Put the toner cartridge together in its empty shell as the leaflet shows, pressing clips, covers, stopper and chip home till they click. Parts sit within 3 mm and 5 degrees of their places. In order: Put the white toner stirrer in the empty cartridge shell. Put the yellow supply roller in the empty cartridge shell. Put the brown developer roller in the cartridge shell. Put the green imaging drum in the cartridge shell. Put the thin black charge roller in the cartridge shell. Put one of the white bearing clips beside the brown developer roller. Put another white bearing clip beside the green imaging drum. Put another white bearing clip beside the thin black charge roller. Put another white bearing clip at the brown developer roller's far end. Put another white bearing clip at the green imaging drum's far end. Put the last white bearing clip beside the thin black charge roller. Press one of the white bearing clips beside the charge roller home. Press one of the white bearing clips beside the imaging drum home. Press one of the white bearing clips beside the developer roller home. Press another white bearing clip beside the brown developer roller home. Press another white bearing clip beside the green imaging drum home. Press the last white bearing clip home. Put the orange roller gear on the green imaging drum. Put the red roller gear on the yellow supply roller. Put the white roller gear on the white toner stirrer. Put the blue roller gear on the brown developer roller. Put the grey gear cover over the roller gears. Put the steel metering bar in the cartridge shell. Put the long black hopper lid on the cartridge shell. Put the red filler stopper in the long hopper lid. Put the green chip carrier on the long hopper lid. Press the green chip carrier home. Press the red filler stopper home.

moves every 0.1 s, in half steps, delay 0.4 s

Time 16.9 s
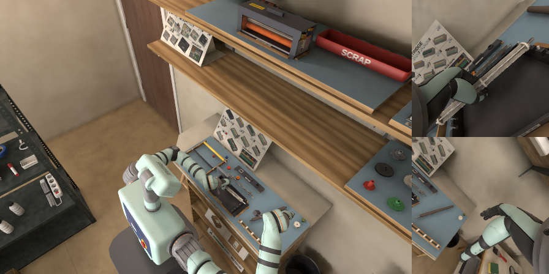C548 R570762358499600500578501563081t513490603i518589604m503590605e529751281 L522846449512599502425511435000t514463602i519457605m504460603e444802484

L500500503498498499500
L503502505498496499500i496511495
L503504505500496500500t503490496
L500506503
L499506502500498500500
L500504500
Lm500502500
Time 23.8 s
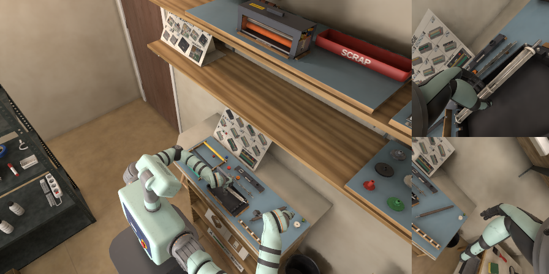C548 R570762358499600500578501563081t513490603i518589604m503590605e529751281 L524844451501600500429500429026t512480605i518442605m504442605e450798482

Li500505500m500505500
Lt500499500i500501500m500501500
Lt501494498i500505498m500502499
Lt501487495i500509496m500504497
Lt502484494i499511496m500506497
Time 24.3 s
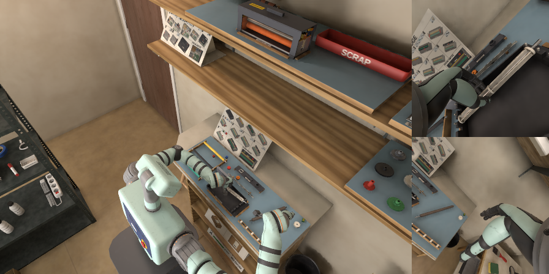C548 R570762358499600500578501563081t513490603i518589604m503590605e529751281 L524844451500600500429500429014t513475605i518448606m504448605e450798482

hold
L497488500i499511496m500506498
L497478500i500507497
L497468500503500497500
L497464500508502491500t501488496
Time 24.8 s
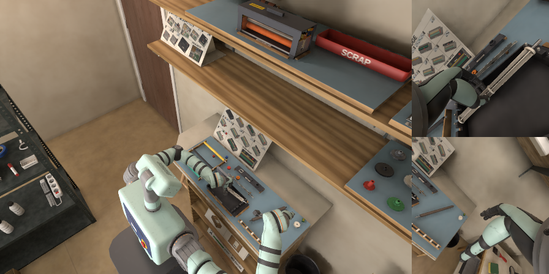C548 R570762358499600500578501563081t513490603i518589604m503590605e530751281 L524844451500600500429500429010t513472604i518450605m504449605e450798482

L497470500514502486500
L499482502519504479500
L499494502522506476500
L497498500523506475500
L497500500521506474500e493508502
